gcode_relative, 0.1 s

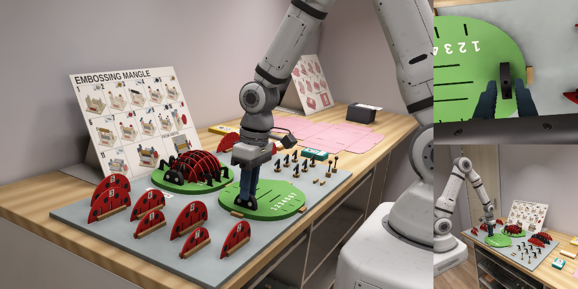R 443 -4 61, 0 0 -100, -1 100 0, 24. Base. Camera -6 884 459, 50 -82 -28, -83 -54 10

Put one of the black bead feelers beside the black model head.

G91 G1 X-1.6 Y-10.0 Z7.6
